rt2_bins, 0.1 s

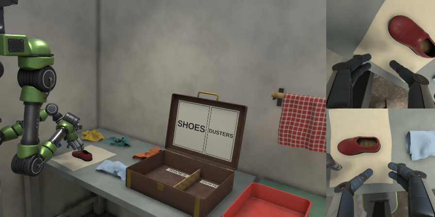R 398 -70 889, 41 -1 -91, 0 -100 1, 34, tips 0 -26 145, 12 25 146, -12 25 146. L 404 68 873, 0 1 -100, 47 -88 -1, 41, tips 0 29 145, 12 -29 147, -12 -29 147. Base. Camera -603 -1374 1532, 80 56 -23, 58 -81 5

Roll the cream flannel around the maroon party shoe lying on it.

0 125 128 125 128 136 128 186 128 128 128 128 128 128 128 128 128 124 130 127 128 128 118 179 128 131 130 128 127 129 128 127 129 128 128 128
